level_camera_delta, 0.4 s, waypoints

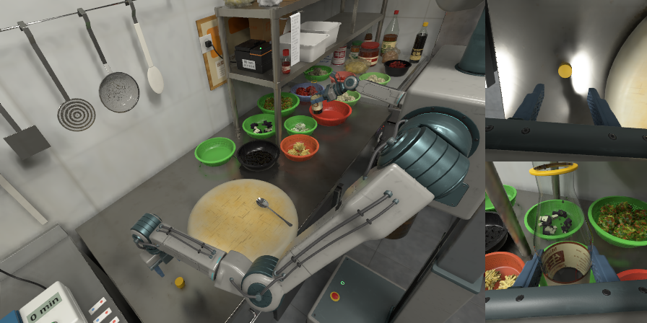R 325 681 1307, -80 48 36, 37 -7 93, 59. L -341 780 425, 0 100 0, 66 0 75, 60. Camera 1715, -8 64 77, 99 12 0

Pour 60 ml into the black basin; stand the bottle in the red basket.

R585522578502523511490 L500500500
